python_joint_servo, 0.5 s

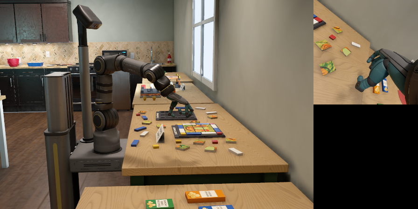R joints 42 -5 -1 106 23 49 -36, 402 -230 164, 0 4 -100, 96 -29 -1, 30, tips 13 9 93, 13 67 92, 5 37 62. Torso joints 452. Base. Camera 252 -1536 476, 4 98 -19, 100 -4 -1
arm.servo_j([0.730, -0.085, -0.017, 1.842, 0.396, 0.851, -0.622])
arm.gripper.move(0.030)
arm.move_thumb(0.013, 0.009, 0.093)
arm.move_index(0.013, 0.067, 0.092)
arm.move_middle(0.005, 0.037, 0.062)
torso.move(0.452)
base.move(0.000, 0.000, 0.000)

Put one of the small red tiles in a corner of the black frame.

arm.servo_j([0.470, 0.135, 0.244, 1.807, -0.571, 0.701, 1.124])
arm.gripper.move(0.019)
arm.move_thumb(0.013, 0.017, 0.091)
arm.move_index(0.013, 0.061, 0.092)
arm.move_middle(0.005, 0.037, 0.063)
